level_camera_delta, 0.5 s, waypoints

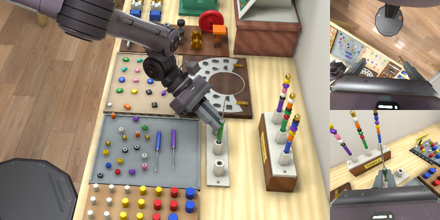R 149 812 804, 71 52 -47, -55 0 -83, 12. L -278 509 1105, 0 100 0, -42 0 91, 110. Base. Camera 922, 1 69 72, 100 -2 0

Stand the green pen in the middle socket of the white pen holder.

R500525500500500500497 B500500500
